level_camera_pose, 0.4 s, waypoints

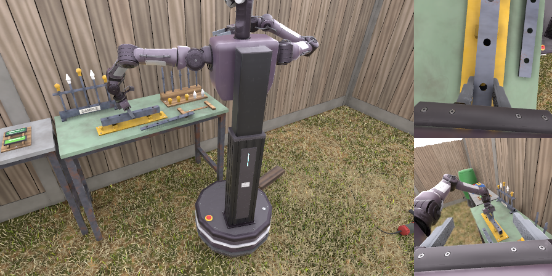R 53 326 1497, -96 21 -20, -19 10 98, 110. L -469 776 1408, 30 94 17, 49 0 -87, 30. Base. Camera 1615, 0 56 83, 100 0 0
R513582624404521480481510598110 L383694602530594517549500413030 B500500500

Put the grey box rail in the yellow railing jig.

L382698602530594517549500413000
